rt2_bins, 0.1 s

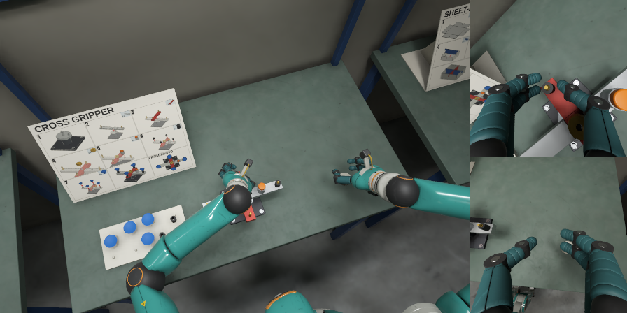R 466 -301 171, 62 8 -78, 13 -99 0, 36, tips 0 -27 146, 12 26 146, -12 26 147. L 574 -3 100, 58 -20 -79, -64 -71 -28, 25, tips 0 22 145, 12 -21 146, -12 -20 146. Base. Camera 198 133 1108, 39 -13 -91, -30 -95 1

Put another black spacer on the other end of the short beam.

0 128 128 128 128 128 128 181 128 128 128 128 128 128 128 128 128 128 128 132 128 128 128 203 128 129 128 128 127 128 128 127 128 128 128 128
